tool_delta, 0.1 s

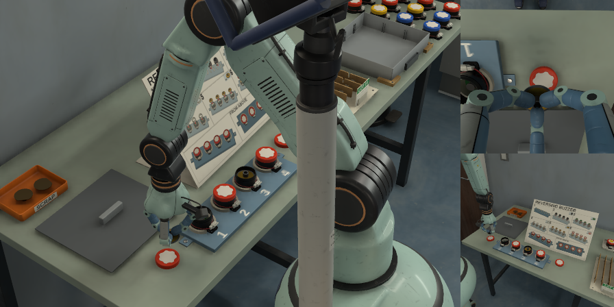R -124 1132 1130, 0 100 1, -91 0 -42, 8, tips 0 -12 131, 11 6 131, -10 6 131. Base. Camera 1996, 0 62 78, 100 -1 0

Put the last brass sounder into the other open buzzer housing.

R480464482500500500492t500509494i486493489m513492490
